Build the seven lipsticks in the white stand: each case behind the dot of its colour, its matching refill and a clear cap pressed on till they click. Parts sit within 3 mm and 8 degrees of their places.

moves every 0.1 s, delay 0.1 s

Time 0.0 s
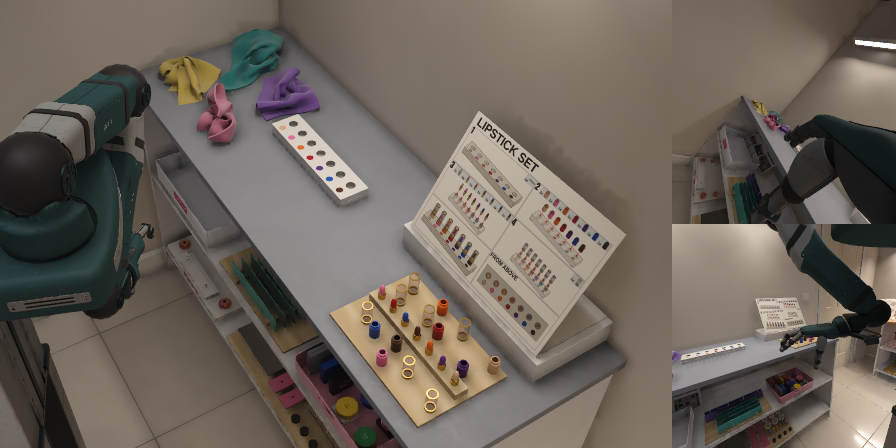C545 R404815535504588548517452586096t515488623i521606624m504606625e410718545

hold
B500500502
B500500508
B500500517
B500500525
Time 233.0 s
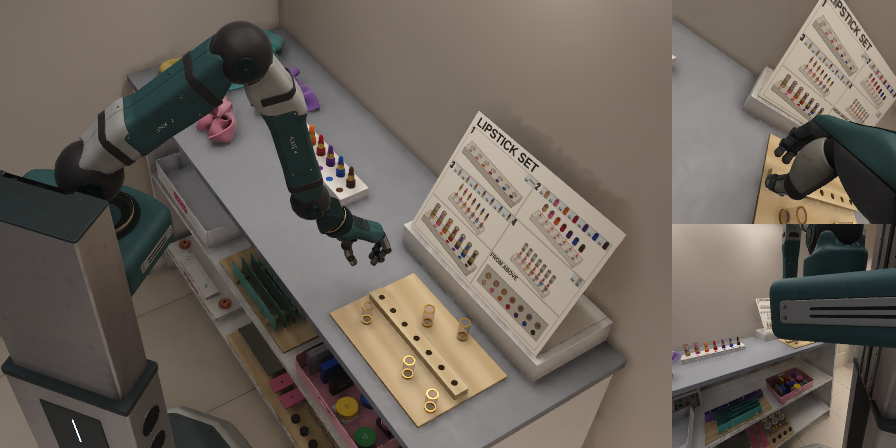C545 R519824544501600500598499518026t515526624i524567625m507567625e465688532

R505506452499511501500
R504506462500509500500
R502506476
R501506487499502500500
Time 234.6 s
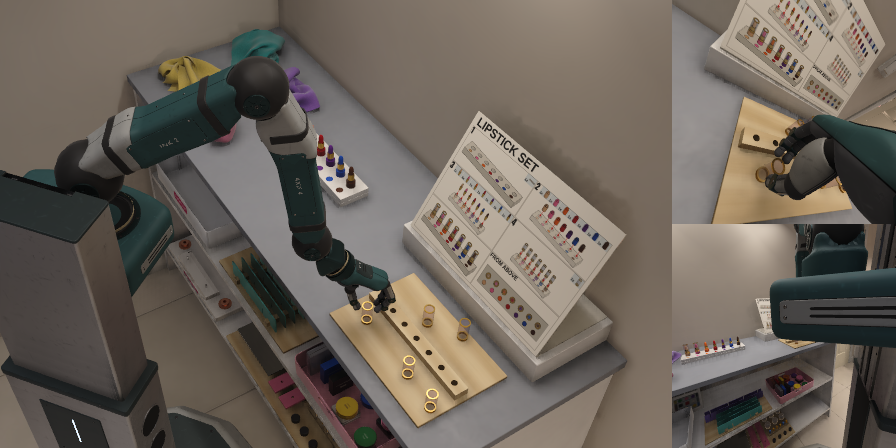C545 R520834525500600500600500503026t515526624i524567625m507567625e471695519

R500502500
hold
hold
Rt500505500i500497501m500496501
R500499501
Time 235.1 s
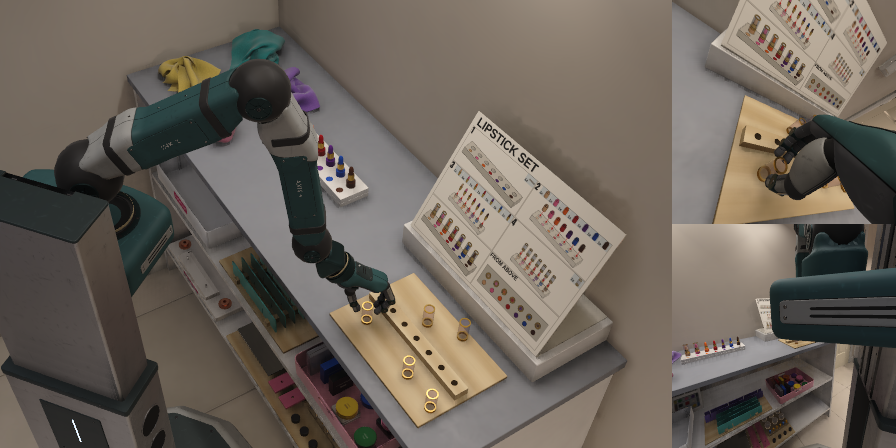C545 R520835525500600500600500503026t515526624i524567625m507567625e472697519

R500496503t500505500i500495500m500495500
R498492508500499500500t500504500i500494500m500494500
R495491519500496500500t499500500i500494500m500499500
R492492530500493500500t500505498i499498499m499498498
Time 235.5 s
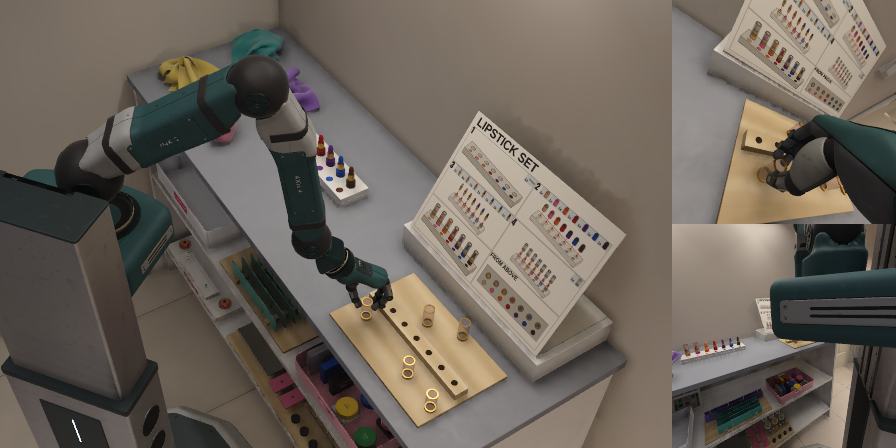C545 R520833527500600500600500504017t515530625i524562626m507562626e471695520

R490492542500490500500t501514496i499496498m499495497
R488492550500488500500t502521493i499493497m499492496
R487492554500487500500t501515496i499494498m500494498
R487492555500487500500t501515495i498492497m500492497
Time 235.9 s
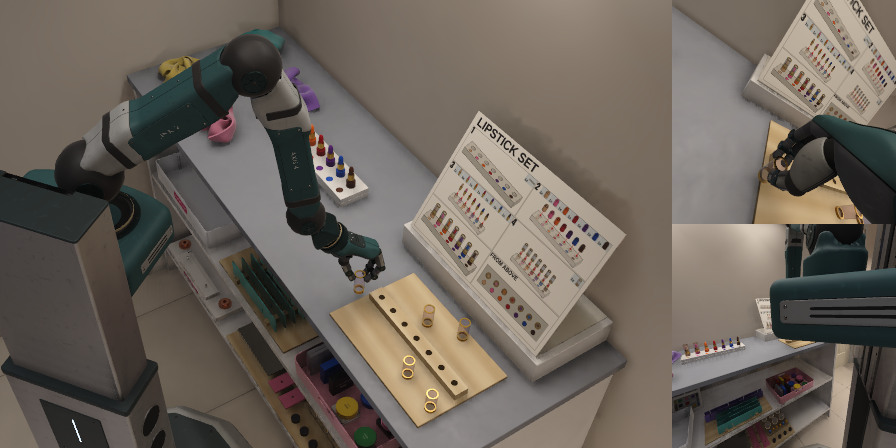C545 R516830544500600500598500520014t516533624i524562626m506562625e468692530

R486492555500487500500t501517494i498491497m500491497
R486491555501487500500t502519493i498490496m500490496
R487491555501488500500
R487491556501488500500
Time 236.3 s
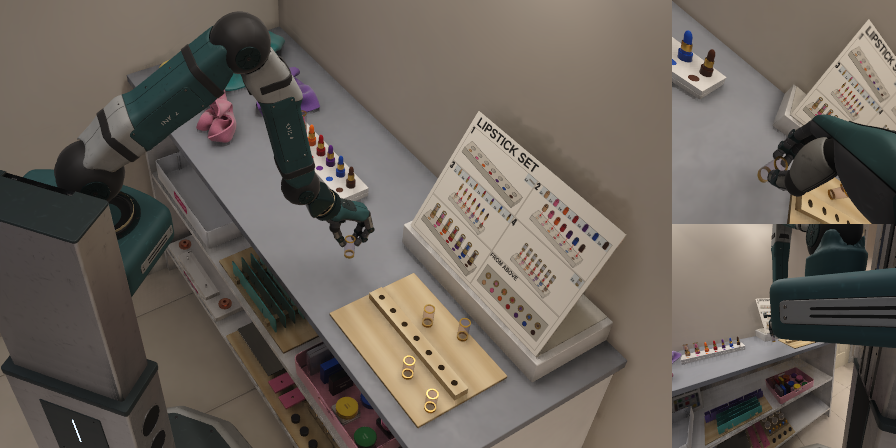C545 R511827564500600500593500536014t516533624i524562625m506562625e463689542

R486492556501488500500
R485492555500488500500
R485491555500488500500
R486491555501489500500
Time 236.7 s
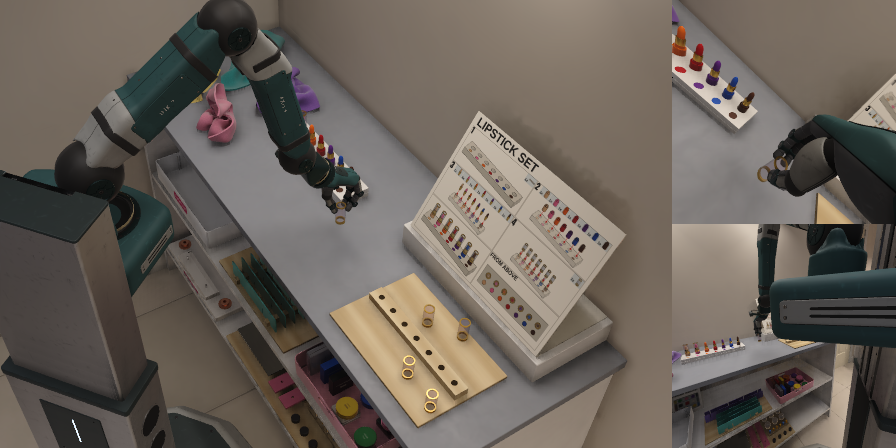C545 R506823589500600500585500553014t516533624i524562625m507562625e457688552

R486492555501489500500
R485492555501489500500
R485491555501490500500
R486491554501491500500
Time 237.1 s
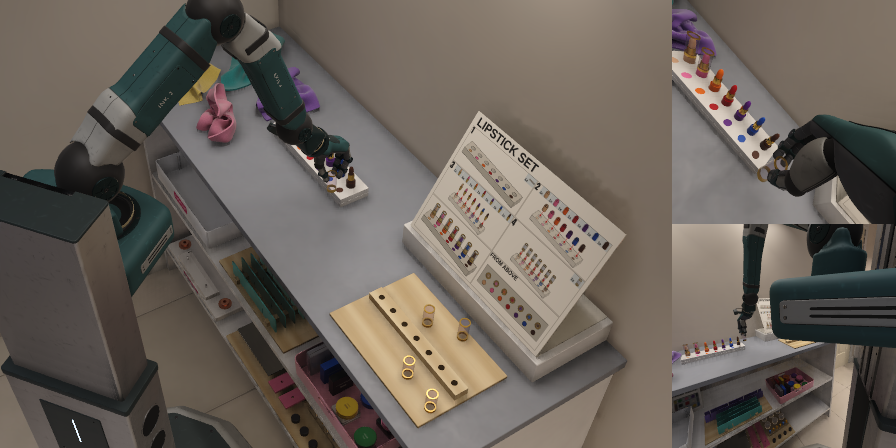C545 R501819611501600500575499566014t516533624i524562625m507562625e451689562

R486492554500491500500
R486492554500491500500
R485491554501491500500
R485491553501492500500
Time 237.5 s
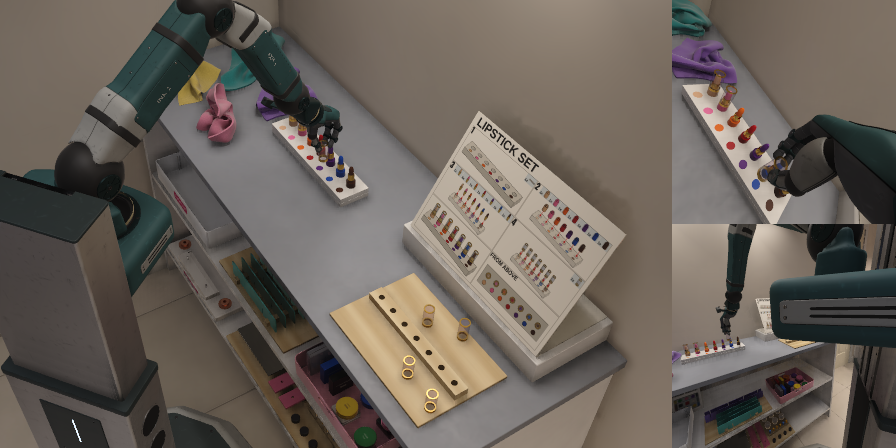C545 R496816634501600500566500575014t516533624i524562625m507562625e446691570

R486491554501492500500
R486492552501493500500
R488494545501494500500
R490497534501495500500t500519493i499490497
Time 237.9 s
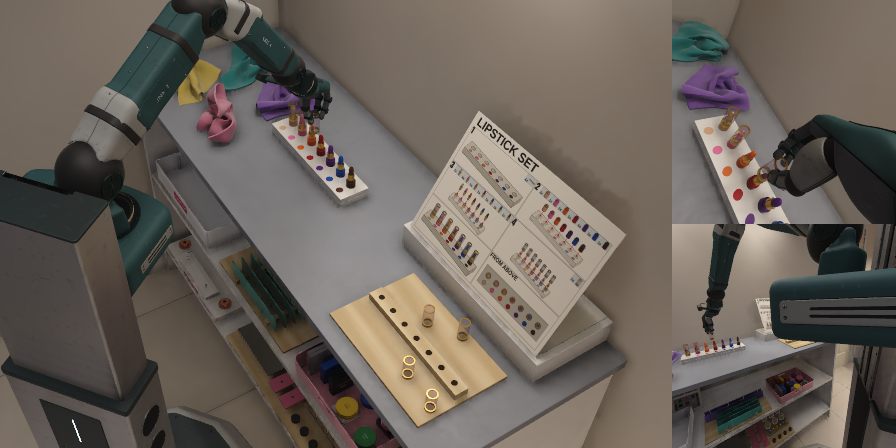C545 R491812655501600501557499582014t516533624i524562625m507562625e442697578

R494502520
R498505508
R499505502
R499503500
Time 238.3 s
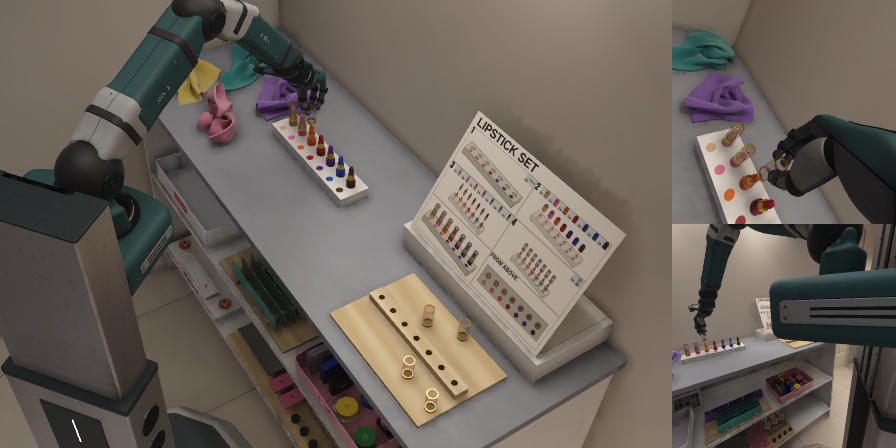C545 R489813663501600501555499584014t515533624i524562625m507562625e440701581

hold
hold
hold
R501504499
R501509499
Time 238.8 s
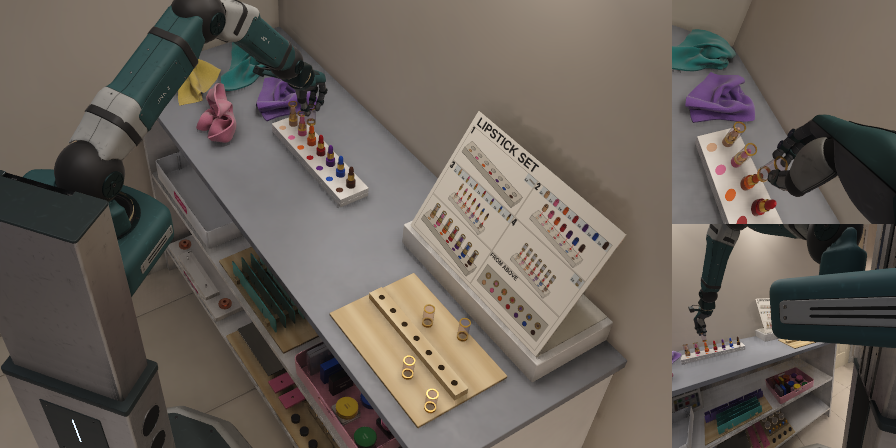C545 R489814663501600501555498584014t515533624i524562625m507562625e440702582

R500513499
R500515500
R500514500
R500513500
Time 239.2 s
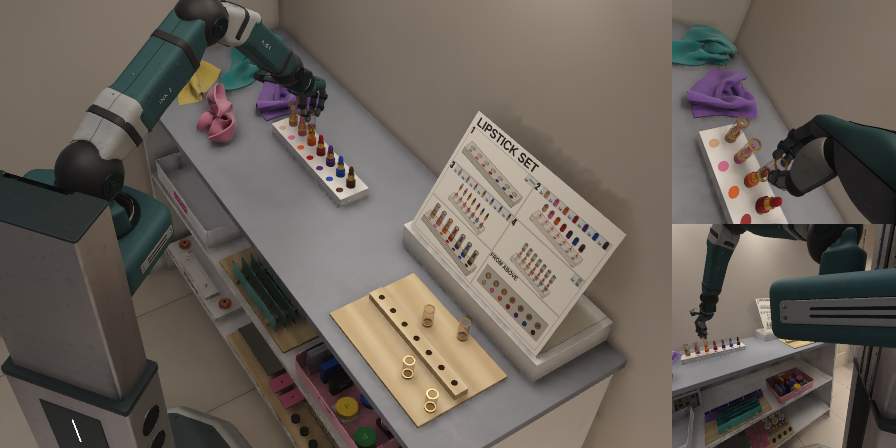C545 R489819662501600501555499584014t515533624i524562625m507562625e441705583

R500511500
R500511500
R500510499
R500508500
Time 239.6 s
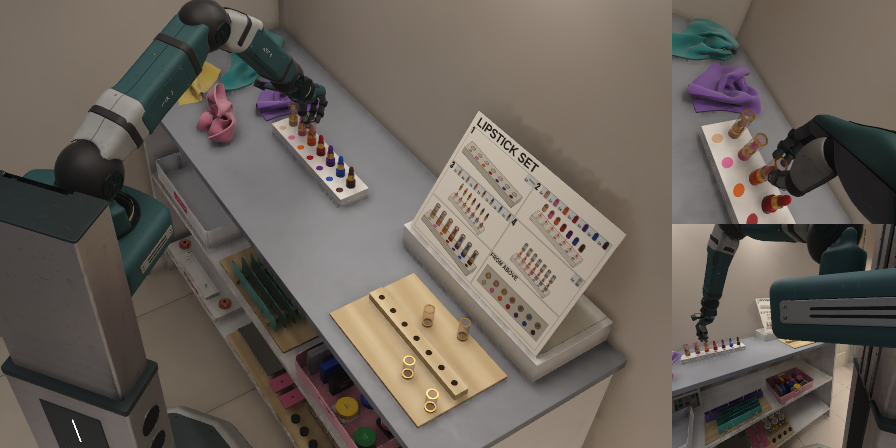C545 R489824662501600501555499584014t515533624i524562625m507562625e442709584

R500508500t502519494
R500511499500500500500
R501509500
R500509499
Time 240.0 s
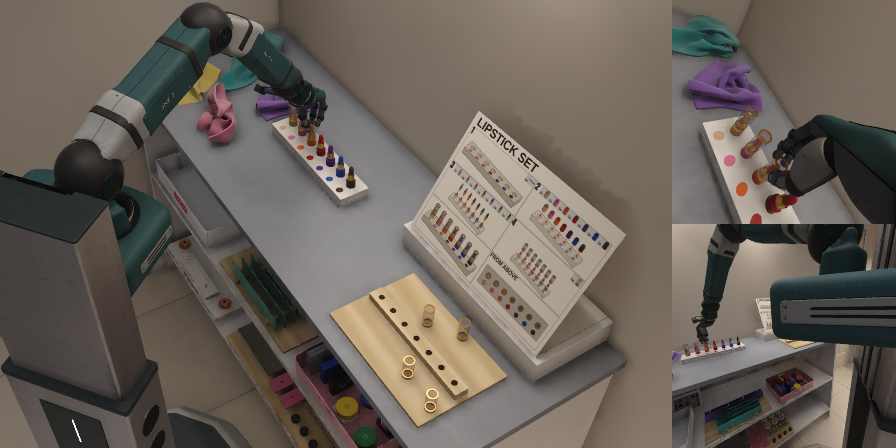C545 R489826663501600502555498584014t515532624i524561625m507562625e442711585

hold
hold
hold
R499504499t502515495i498493498m499493497
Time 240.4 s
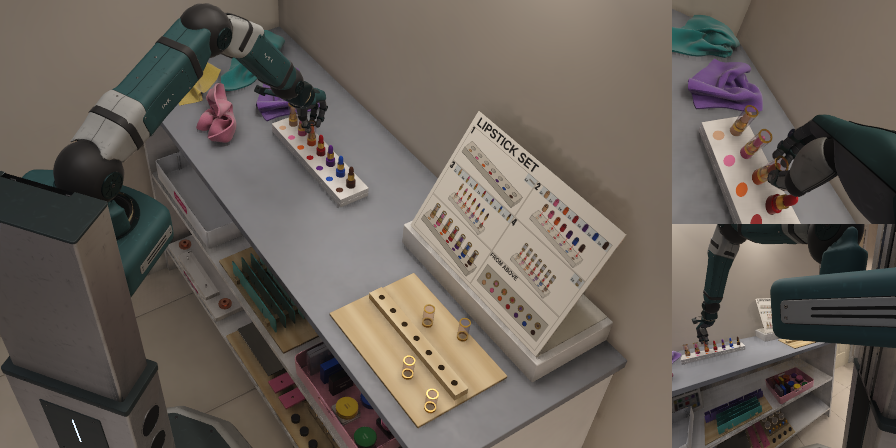C545 R489827663501600502555497584014t515532624i524561625m507561625e443711585

R499500499t501505498i499498499m500498499
R500499499t500499500i500501500m500501500
R500498499t500497500i501503500m500503500
R500492499t500497500i500504500m500504500
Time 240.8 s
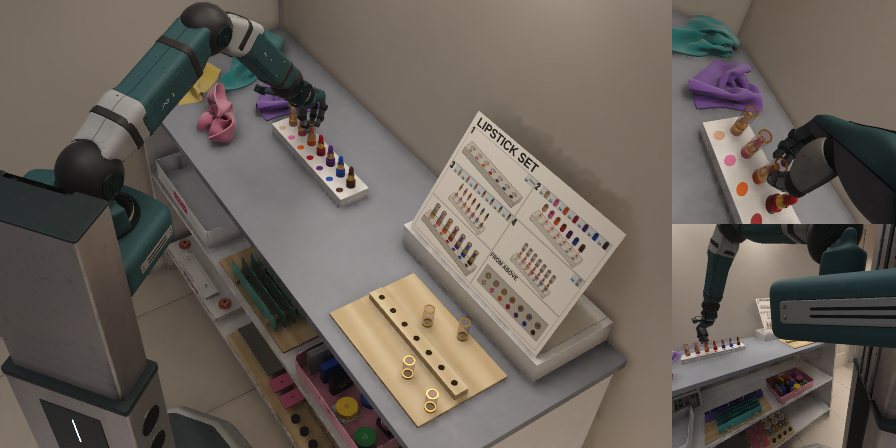C545 R489826662501600502555498584017t515531624i524562625m507562625e442711585

R501486498i500503500
R505480491500502500500t500498500
R509477481500503500500i500501500m500501500
R516481467500505500500
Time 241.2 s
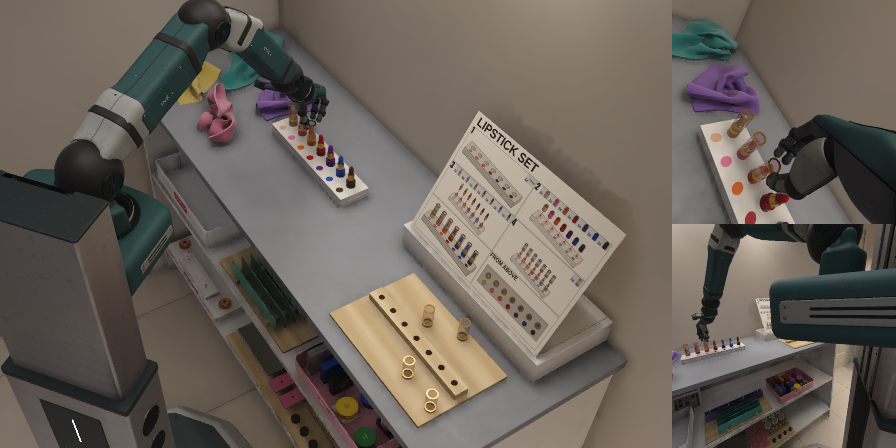C545 R490821661501600502556498583023t515528624i524566625m506566625e442706583

R521488456500507500500i499501500m500501500
R524495451499509501500t500499500
R524499449499509501500
R525503449499509500500
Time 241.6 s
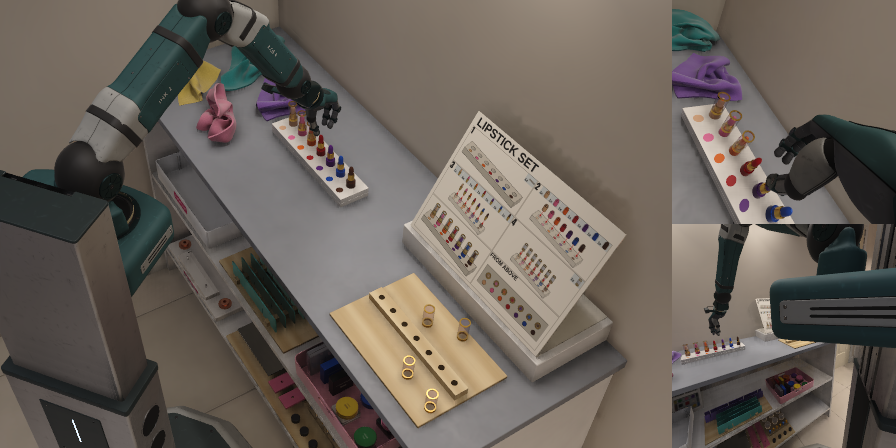C545 R497816644501600502563498577025t515527624i524567625m506567625e445696575

R525504449500509500500
R525505449500510500500
R525505448499510500500
R526505448499510500500
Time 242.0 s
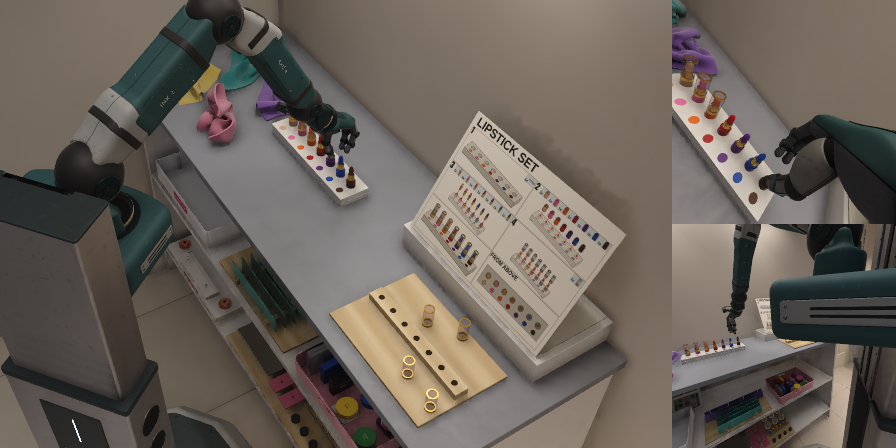C545 R506817623501600502574498568026t515526624i523567625m507567625e451693566

R526504449499511500500
R525505448500511500500
R525505448499511500500
R525505447499511500500
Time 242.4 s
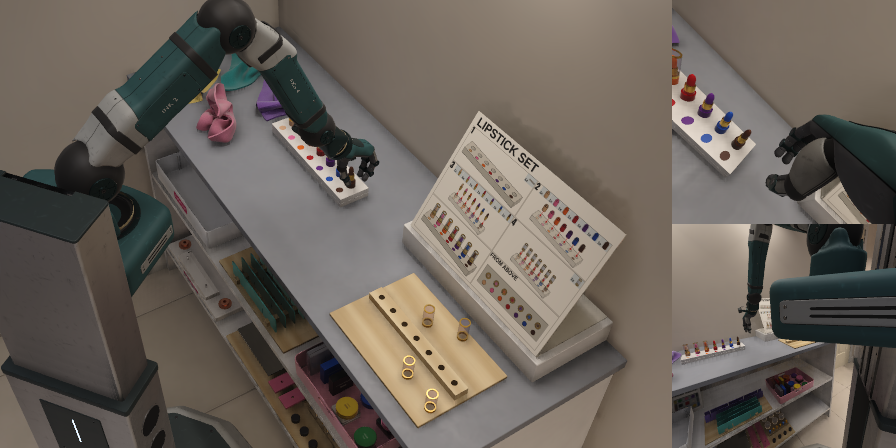C545 R516819602501600501583498556026t515526624i523567625m507567625e457691557

R525505447499511500500
R525505448500511500500
R525505448500511500500
R525504447499511500500
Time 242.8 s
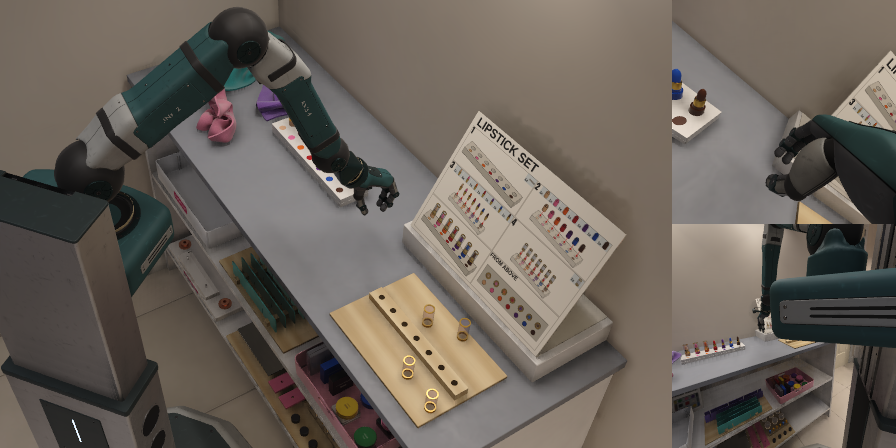C545 R525821584501600501590499544026t515526624i523567625m507567625e463692547

R525504447499511500500
R524505448500511500500
R524505448500511500500
R525505447500511500500
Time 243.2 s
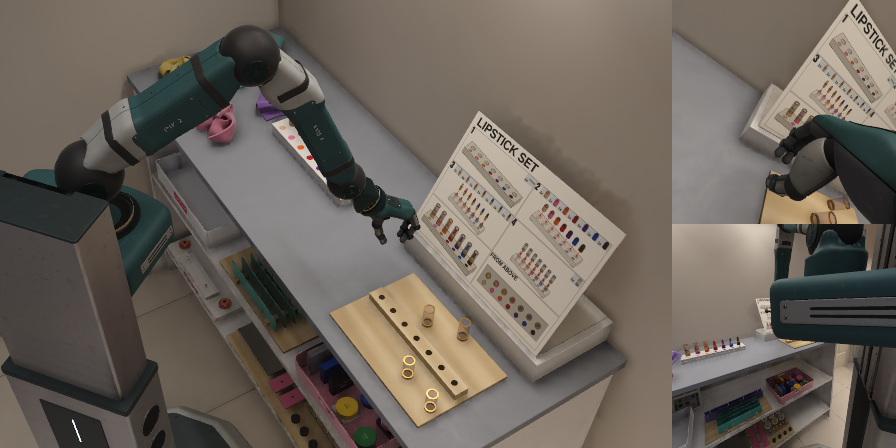C545 R536823560500600500596499527026t515526624i523567625m507567625e468694537

R525504447500511500500
R524505447499510500500
R523505449499509500500
R520504456500508500500
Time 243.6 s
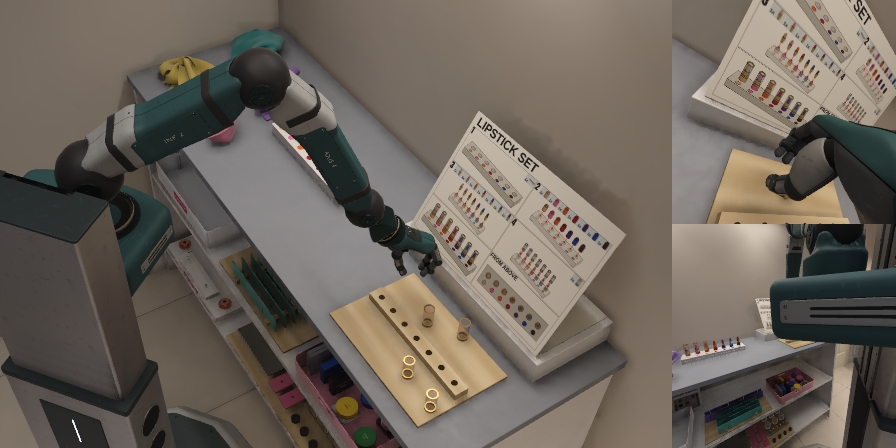C545 R545825539500600500599500511026t515526624i523567625m507567625e472697526

R515504466500507500500
R509505478
R504506489
R501505495
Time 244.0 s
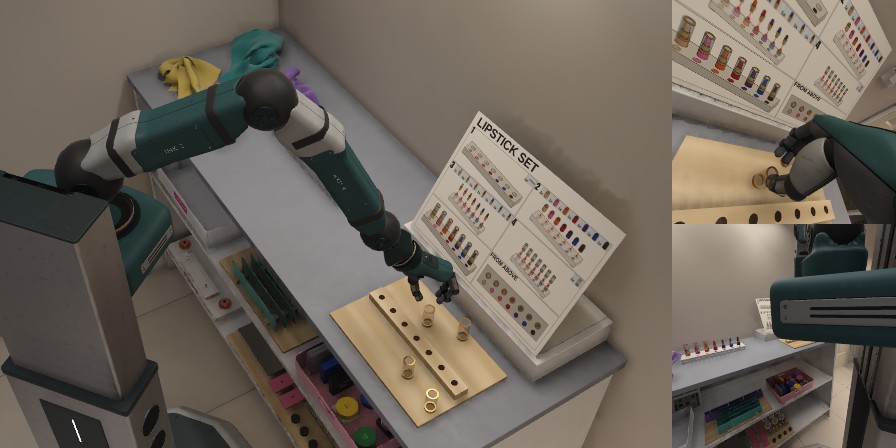C545 R552827524500600500600500502026t515526624i523567625m507567625e475701519

hold
hold
hold
R500506499500501500500
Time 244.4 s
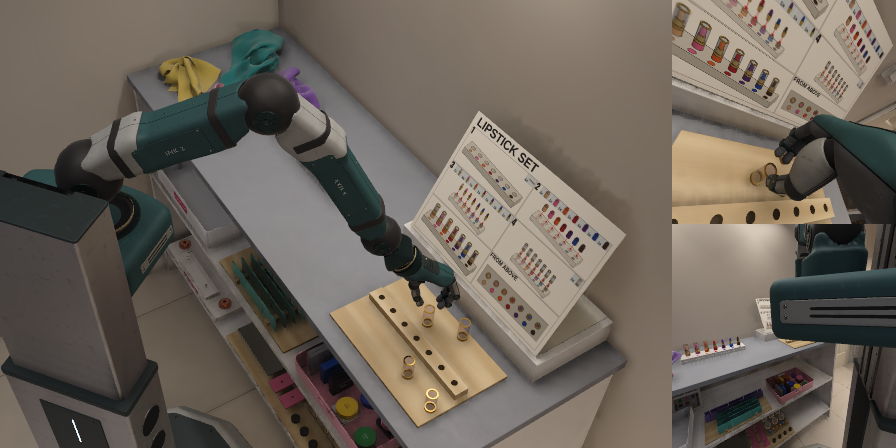C545 R552828523500600500600500502026t515526624i523567625m507567625e475702518

R500512499
R500514499
R500513500
R500510500
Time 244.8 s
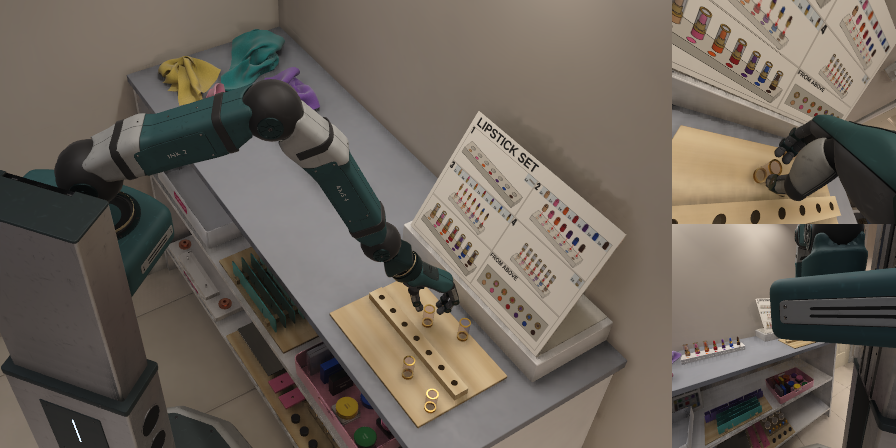C545 R552833523500600500600500501026t515526624i523567625m507567625e476705518

R500505500
R500502500
R500501500500500500500
hold
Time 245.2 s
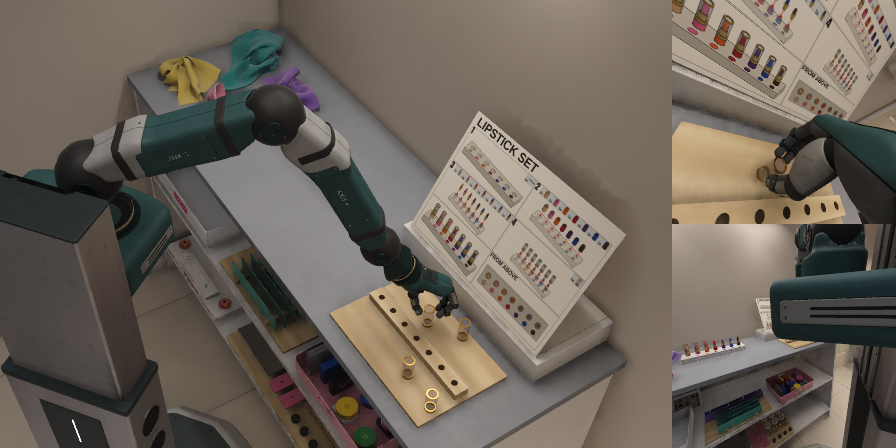C545 R552835523500600500600500501026t515526624i523567625m507567625e477707518

hold
Rt500504500i500497500m500496500
hold
Rt500504500i500497500m500496500
R500500501t500503500i500497500m500496500
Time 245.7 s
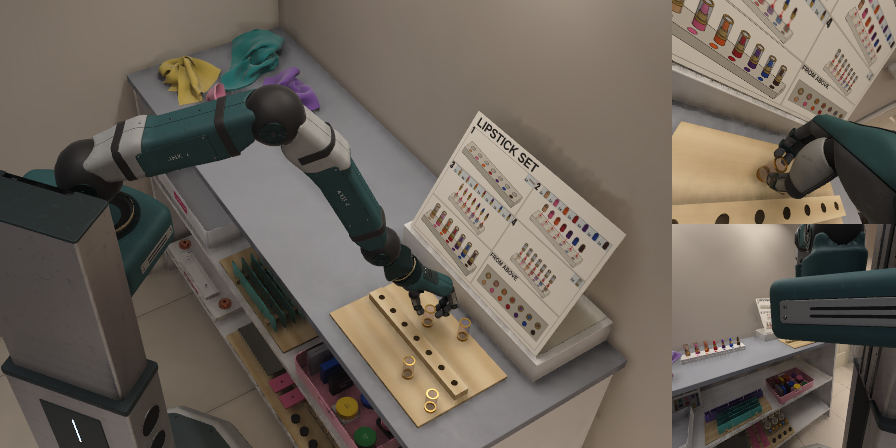C545 R552835523500600500600500501020t515529624i523565625m506564625e478708518

Rt500499500i500496500m500496500
Rt501500500i500501500m500501500
Rt501509498i500499499m500498499
Rt502517495i499495498m499495497
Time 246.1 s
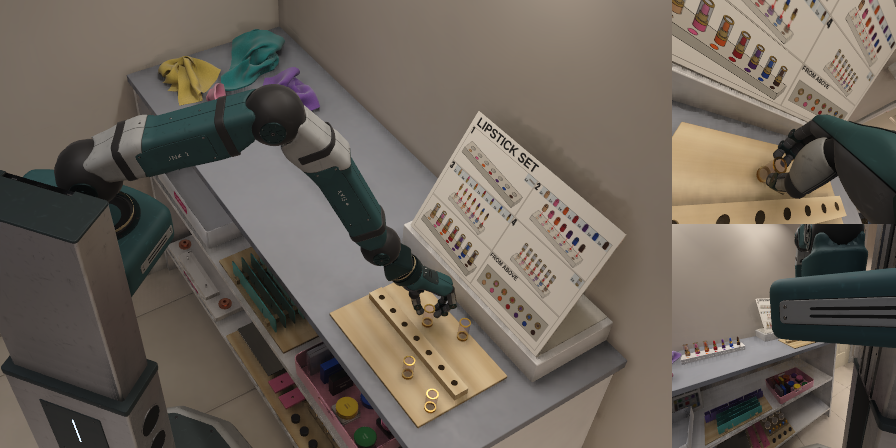C545 R552835523500600500600500501019t515529624i524563625m507562625e478708518

R499499500t502520493i499491497m499491496
R498495503t501517494
R497491507500499500500i498490497m500491496
R492490518500496500500i498490497
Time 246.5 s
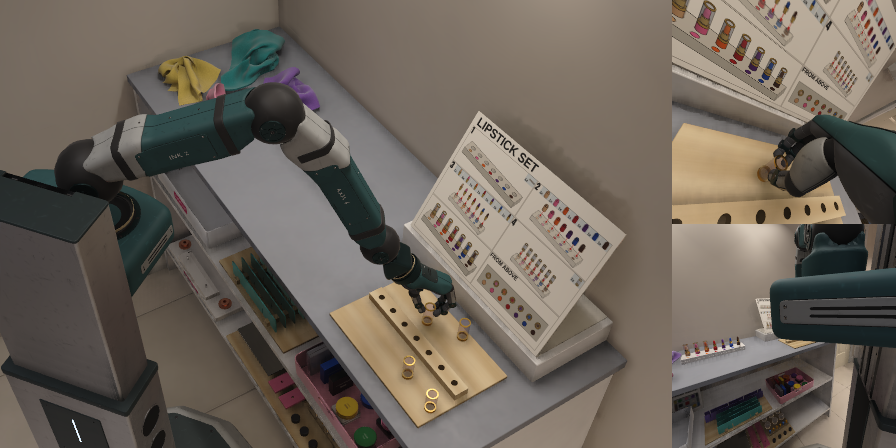C545 R552834524500600500600500501014t516533623i524563625m506562624e477707518

R487491529500494500500
R482492539500492500500
R479490546500491500500
R477490550500490500500
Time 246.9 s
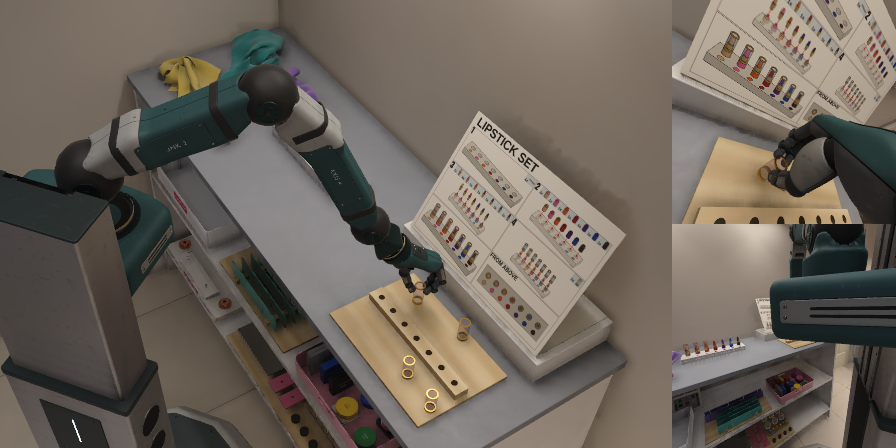C545 R546830537500600500599500511014t515533623i524563625m506561624e475702524

R477490552500490500500
R476490552500489500500
R476490552500489500500
R477490553501489500500
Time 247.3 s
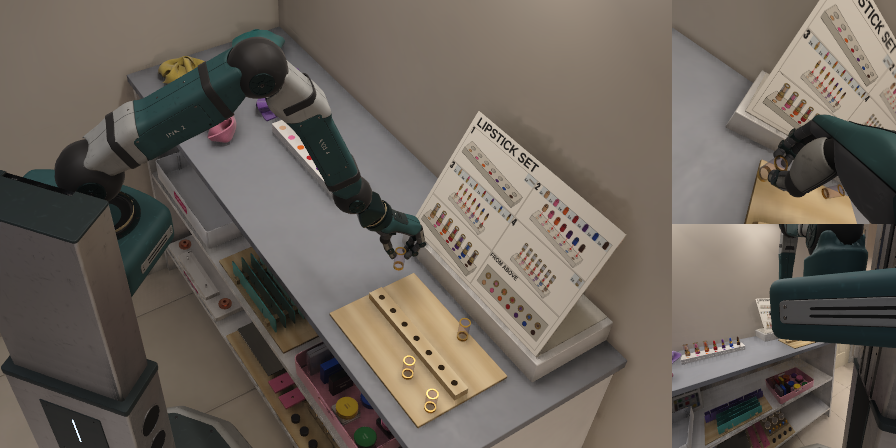C545 R537826557501600500597500526014t515533623i524563625m506561624e470697535

R476490553501489500500
R476490552501489500500
R476490552500489500500
R476490552500489501500
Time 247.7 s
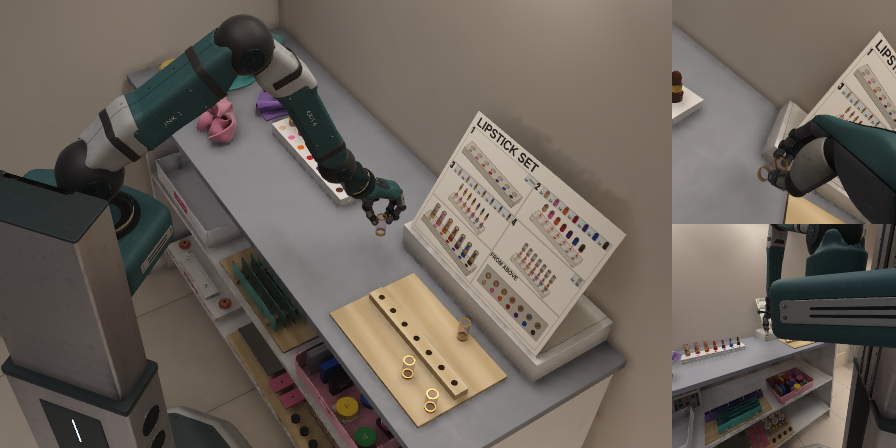C545 R528822578501600500591499541014t515533623i524563625m506561624e464693545

R477490552500489500500
R476490552501490500500
R475491552501490500500
R476490552500489500500
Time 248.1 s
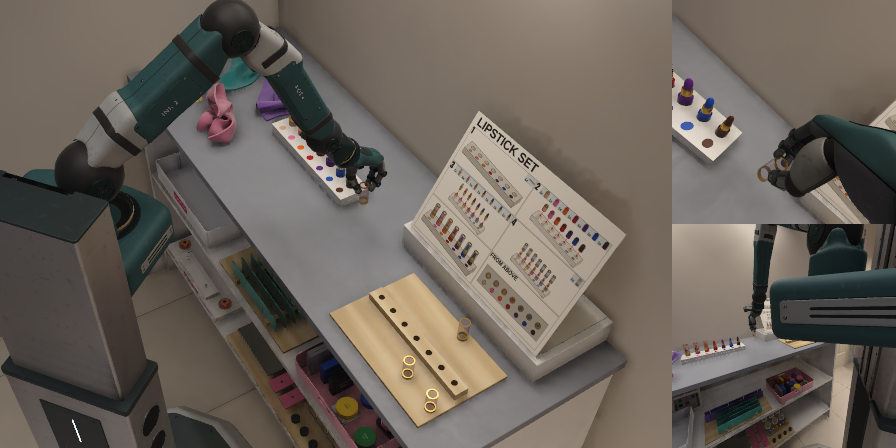C545 R520818597501600500585499553014t515533623i524563625m506561624e458691554

R476490552500489500500
R476490552501490500500
R475490552501490500500
R475490552500490500500
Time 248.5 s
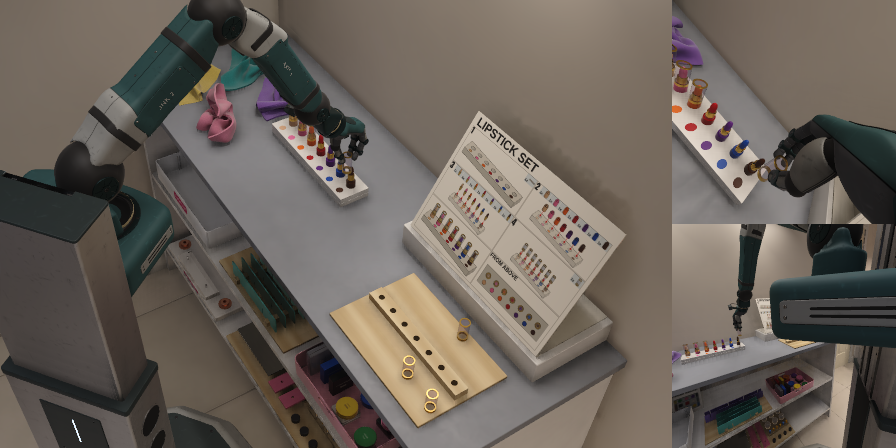C545 R510814618501600500576499565014t515533623i524563625m506561624e452690563

R475490551500491500500
R476491551501491500500
R476494550501492500500
R480501542500493500500
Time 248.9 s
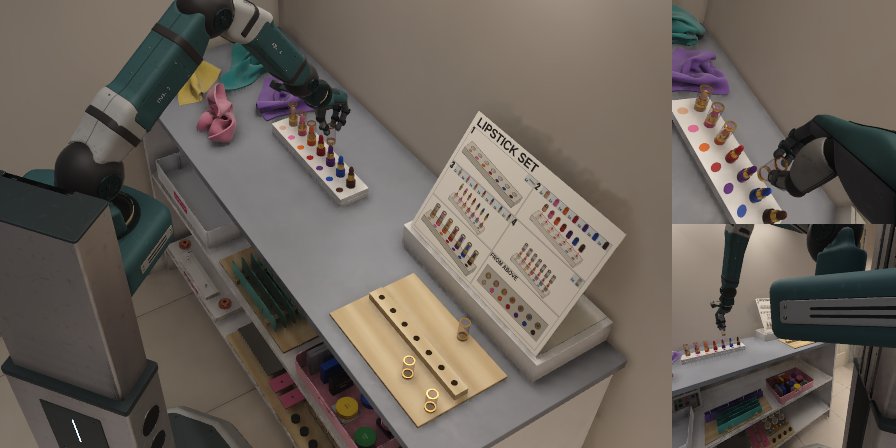C545 R500810642501600501565499576014t515533623i524563625m506561624e445692571

R485507530500495500500
R491510517
R496510506501499500500
R498506501t500517494m500491497
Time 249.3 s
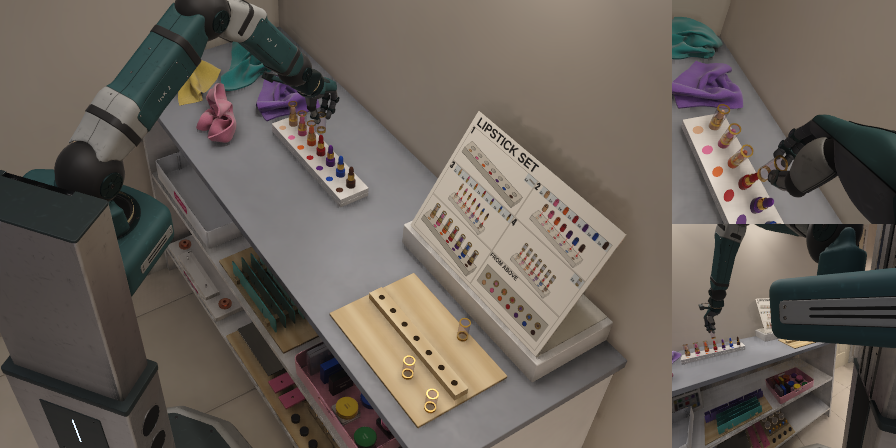C545 R495813653501600501560499580014t515533623i524563625m506561624e443697577

R499503500
hold
hold
hold
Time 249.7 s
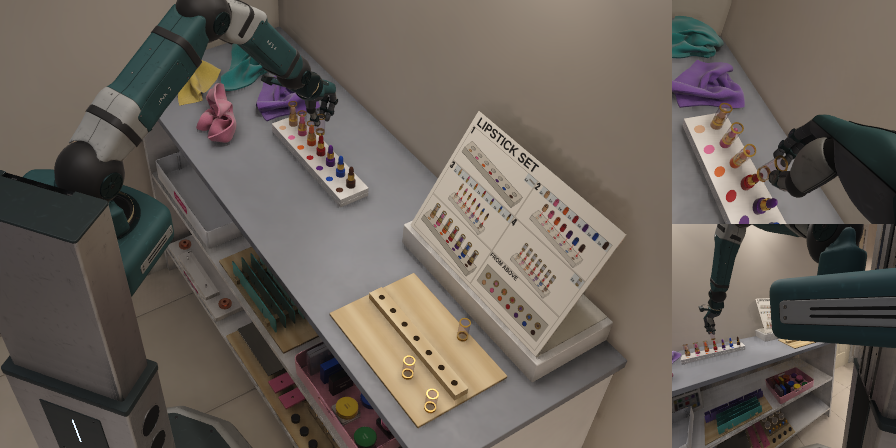C545 R495814653501600501560498580014t514533623i524563625m507562625e443699578

R500504499501501500500
R500509498502501500500
R501513498501501500500
R501515499
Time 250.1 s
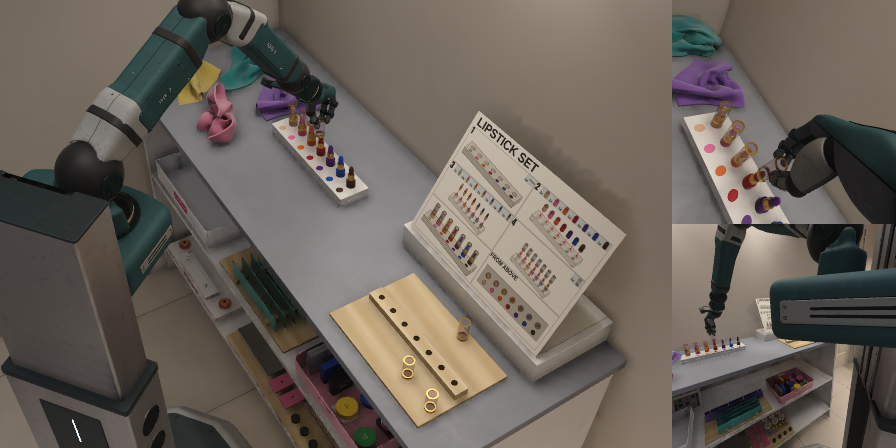C545 R495816652501600503561497579014t514533623i524563625m507562625e444699578

R500515500t503516495m499490496
R500512500
R500511500
R500511500
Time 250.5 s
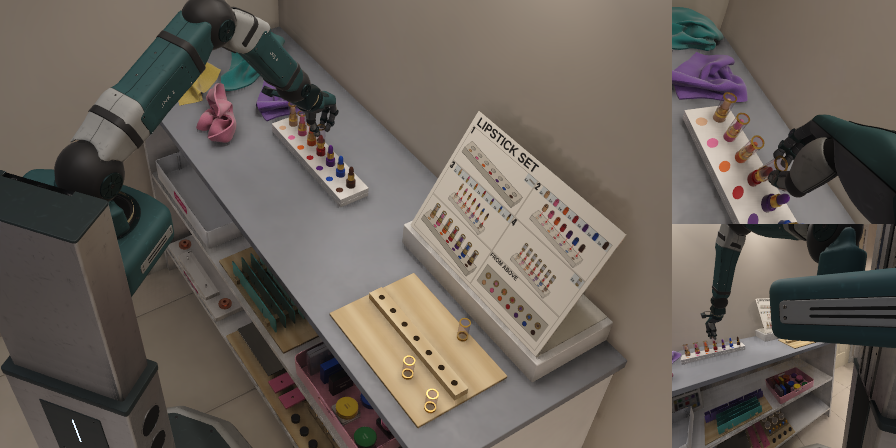C545 R495822652501600503561497579014t515532624i524562625m506561625e445703579

R500510500
R500509500
R500508500
R500507500
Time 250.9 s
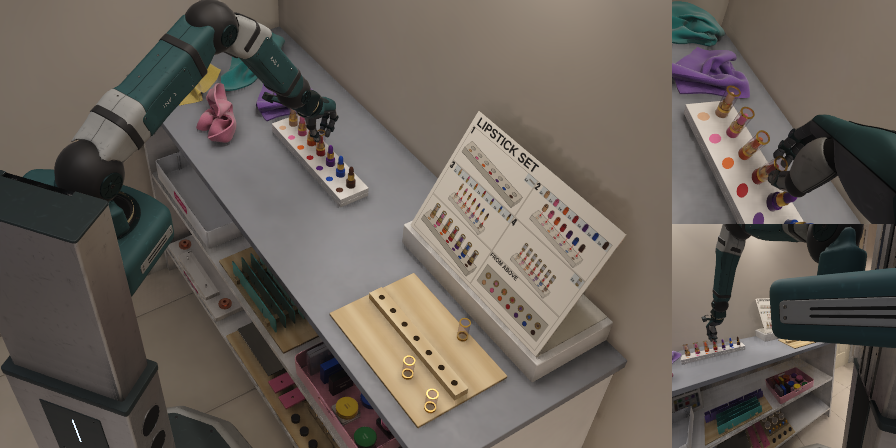C545 R495826652501600503561497579014t515532624i524562625m506561625e446707581

R499507500
R499508500500500500500
R499508499
hold
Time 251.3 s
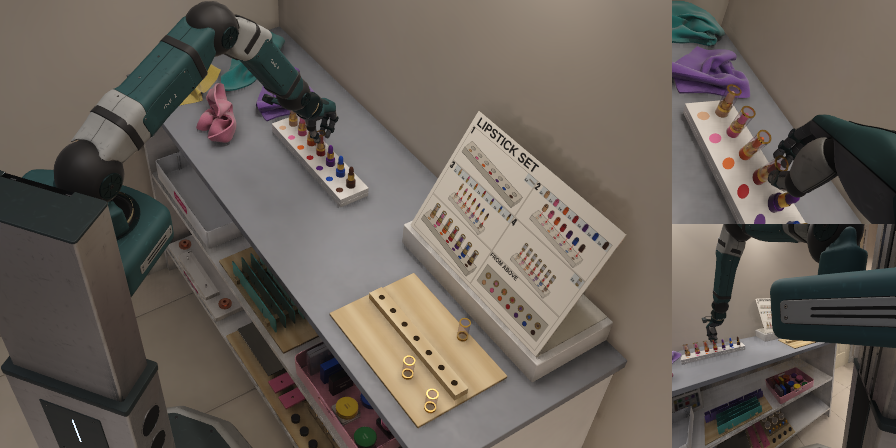C545 R495827653502600504561496579014t515532624i524562624m506561624e446708581

hold
hold
R499503499t501509497i499496499m500496498
R499500499t500499500i500499500m500499500
R500499500t500498500i500502500m500502500
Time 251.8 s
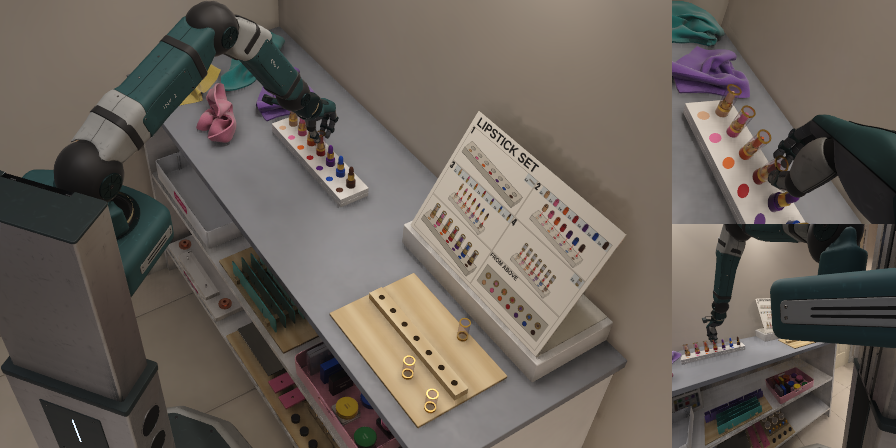C545 R495827653502600504561496579014t515532624i524562624m506561624e446708581

R500498500t500497500i500504500m500503500
R500492499i500503500m500503500
R501486498
R505479491500502500500t500499500m500502500
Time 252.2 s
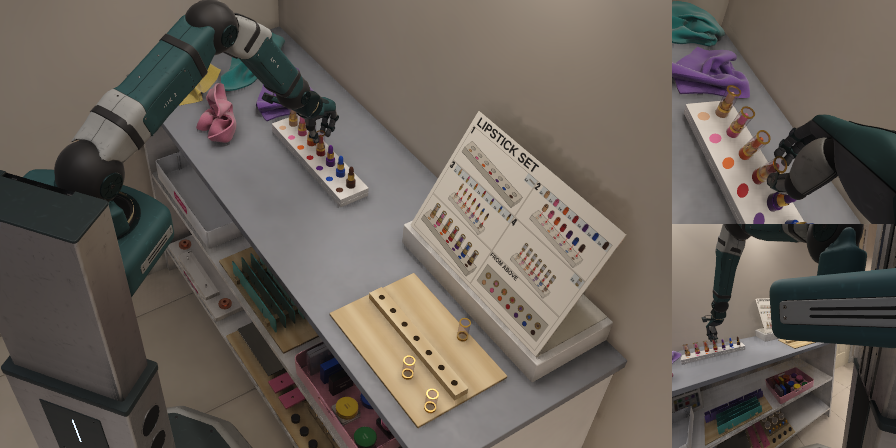C545 R495825652501600503561497579021t514529624i524566625m506564625e446706580

R511477481500504500500t501499500m500502500
R519481467500506500500t501498501i500501501m500502501
R525488456499508500500
R528495451499509501500
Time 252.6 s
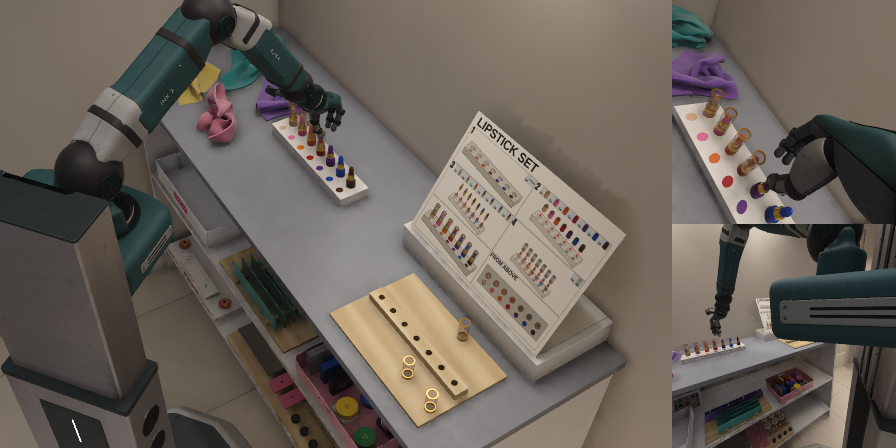C545 R499817645502600503565497576024t515527624i524566625m506566625e446698575

R528500450499510501500
R529503450500510500500
R529504449500510500500
R530505448499510500500
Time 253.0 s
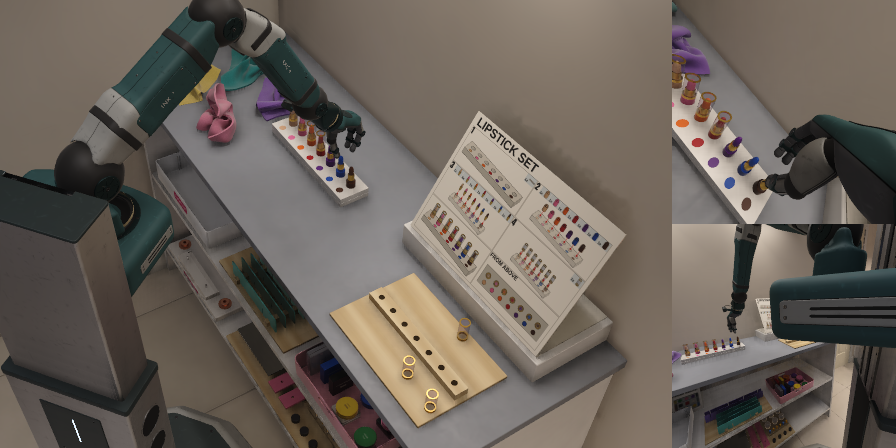C545 R510816624501600503575497566026t515526625i524567626m506567626e452693566

R529505448499510500500
R529505449499511500500
R529505449499511500500
R530505448499511500500
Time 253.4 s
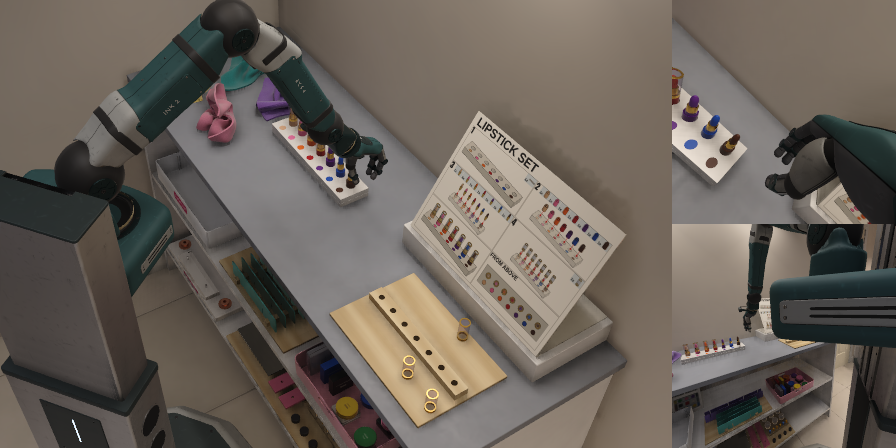C545 R521818603501600502584498554026t515526625i524567626m506567626e458693557

R530504448499511500500
R529504448500511500500
R529505448500511500500
R529505448499511500500
